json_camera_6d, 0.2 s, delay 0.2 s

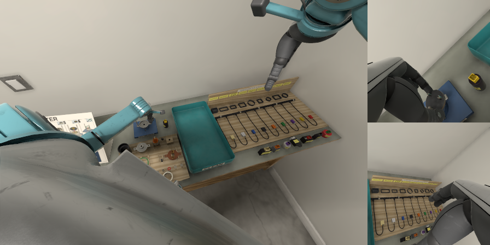R 225 -123 350, 0 61 79, 55 -66 51, 96, tips 15 -12 123, 21 106 124, 4 106 125. L -187 -25 794, 0 61 79, 25 77 -59, 20, tips 15 -22 124, 15 -69 125, 7 -45 63. Base. Camera 781, 0 -61 -79
{"right": {"position": [0.225, -0.123, 0.350], "rotation": [-0.837, -0.435, 0.331, 0.547, -0.665, 0.508], "gripper": 0.096, "thumb": [0.015, -0.012, 0.123], "index": [0.021, 0.106, 0.124], "middle": [0.004, 0.106, 0.125]}, "left": {"position": [-0.187, -0.025, 0.794], "rotation": [0.969, -0.192, 0.153, 0.246, 0.769, -0.590], "gripper": 0.020, "thumb": [0.015, -0.022, 0.124], "index": [0.015, -0.069, 0.125], "middle": [0.007, -0.045, 0.063]}, "base": [0.000, 0.000, 0.000]}

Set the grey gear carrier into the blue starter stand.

{"right": {"position": [0.225, -0.123, 0.350], "rotation": [-0.837, -0.435, 0.332, 0.547, -0.665, 0.508], "gripper": 0.096, "thumb": [0.015, -0.012, 0.123], "index": [0.021, 0.106, 0.124], "middle": [0.004, 0.106, 0.125]}, "left": {"position": [-0.249, -0.079, 0.787], "rotation": [0.996, -0.065, 0.057, 0.087, 0.790, -0.607], "gripper": 0.005, "thumb": [0.016, -0.029, 0.123], "index": [0.016, -0.062, 0.123], "middle": [0.007, -0.045, 0.063]}, "base": [0.000, 0.000, 0.000]}
